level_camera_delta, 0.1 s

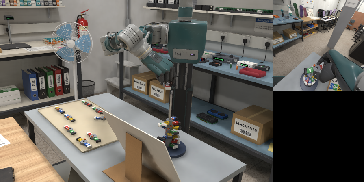R 121 310 990, 24 91 34, 82 0 -57, 13, tips 15 27 124, 15 65 125, 7 45 63, -10 43 57, -22 41 51. Base. Camera 1457, 1 33 94, 100 -2 0

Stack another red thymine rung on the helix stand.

R513506505500500500487t501513497i501488497m500500500r499500500l500500500 B500500500
